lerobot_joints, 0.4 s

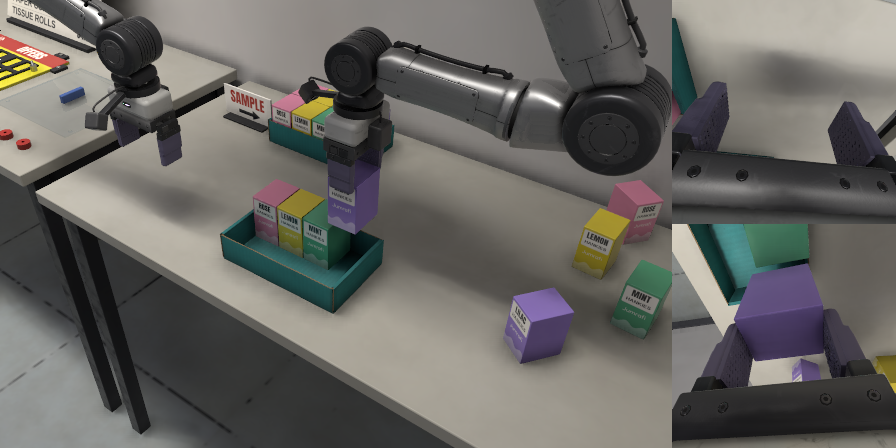R joints 8 37 -98 132 4 -94 4, 48 -111 196, 0 0 -100, 100 3 0, 65. L joints -37 54 -63 128 -15 -67 81, -54 238 162, 0 0 -100, -2 100 0, 94. Torso joints 632. Base. Camera -612 -553 715, 64 46 -62, 59 -81 1
{"right_j1.pos": 8.3, "right_j2.pos": 37.2, "right_j3.pos": -97.5, "right_j4.pos": 132.1, "right_j5.pos": 3.7, "right_j6.pos": -94.2, "right_j7.pos": 4.4, "right_grip.pos": 69, "left_j1.pos": -36.9, "left_j2.pos": 54.5, "left_j3.pos": -63.2, "left_j4.pos": 127.7, "left_j5.pos": -15.3, "left_j6.pos": -67.3, "left_j7.pos": 81.3, "left_grip.pos": 100, "t1.pos": 632.4, "forward.pos": 0.0, "left.pos": 0.0, "turn_left.pos": 0.0}

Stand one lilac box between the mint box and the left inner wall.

{"right_j1.pos": 7.6, "right_j2.pos": 36.8, "right_j3.pos": -97.4, "right_j4.pos": 122.1, "right_j5.pos": 3.1, "right_j6.pos": -84.7, "right_j7.pos": 3.7, "right_grip.pos": 67, "left_j1.pos": -36.9, "left_j2.pos": 54.5, "left_j3.pos": -63.2, "left_j4.pos": 127.7, "left_j5.pos": -15.3, "left_j6.pos": -67.3, "left_j7.pos": 81.3, "left_grip.pos": 100, "t1.pos": 632.4, "forward.pos": -0.1, "left.pos": 0.1, "turn_left.pos": 0.0}
